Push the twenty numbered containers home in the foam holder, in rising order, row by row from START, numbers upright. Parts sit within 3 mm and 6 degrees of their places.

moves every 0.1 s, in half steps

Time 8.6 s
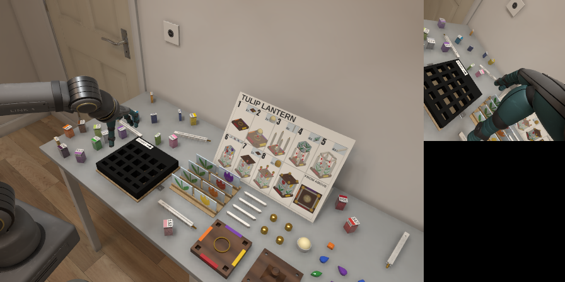C541 R444634411500600500539500592081t513490603i518589604m503590605e368583350

R502500501
R502494501
R502480501e500482500
R502464501e500464500
R502452501e500448500
R502456501e500452500
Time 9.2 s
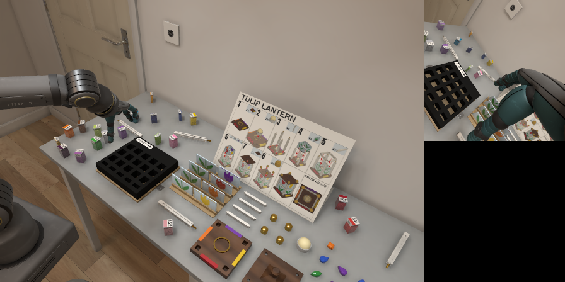C541 R444629411500600500539500592081t513490603i518589604m503590605e368579350

R502470501e500468500
hold
hold
hold
R530500536495510506500t500501501i500499501m500498500
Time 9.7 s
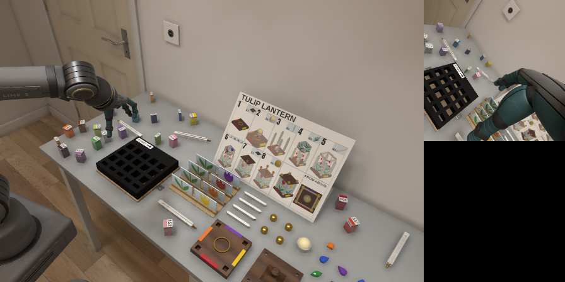C541 R444626411500600500539500592081t513490603i518589604m503590605e368575350

R550500572489522514500t500507501i500493501m500493500
R534502606478542528500t500511501i500488501m500488500
R494504617472558539500t500515501i500490500m500488500
R459504620472570549500t500512500i500494499m500488500
R449512620475576551500t500505500i500494499m500495500
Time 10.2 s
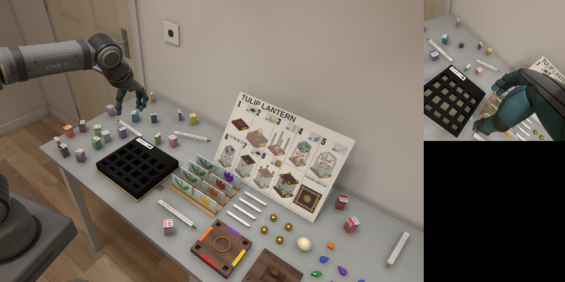C541 R445626431474596488564526573056t513506605i518575606m503574605e384575360

R461536620481578556500t500504500i500497500m500495500
R475566615487578559500t500502500i500496500
R488600593495578562500t500504500i500499500m500499500
R496618563499574560500t500510500i500496500m500498500
R499606530503562551500t500501500i500499500m500499500
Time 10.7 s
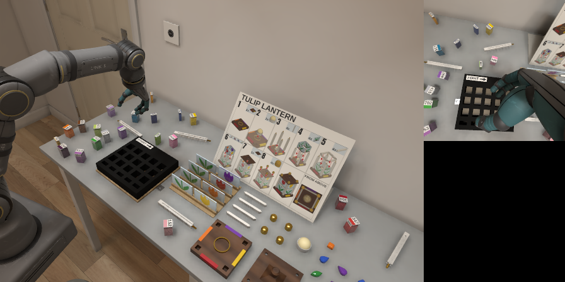C541 R439642451435575506573561531046t513512605i518570606m503571605e402582375

R501580511506548538500t500498500
R500544503505528522500
R500520500503514510500
hold
hold
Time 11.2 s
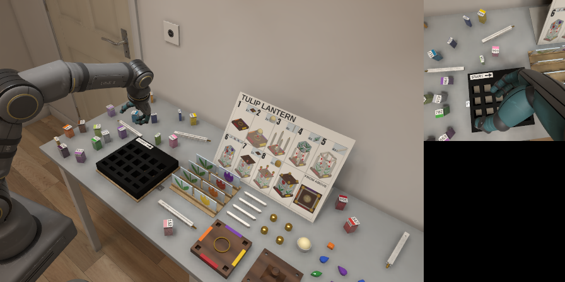C541 R439649452428566520569570520049t513509605i518570606m503570605e405584377

hold
R502480501500506500500
R505460509500514500500
R515444542500528500500
R524442573500538500500
R527460585500538500500
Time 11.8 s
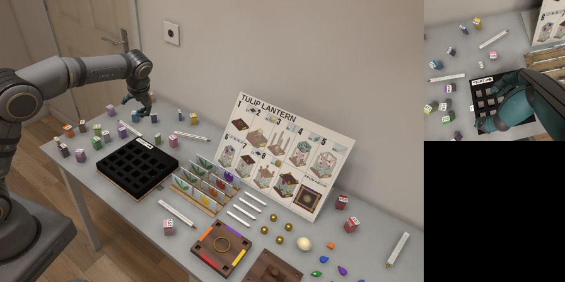C541 R441642458430566528571570512049t513509605i518570606m503570605e405585378

R523478574501530498500
R514492547501518498500
R507498523
hold
hold
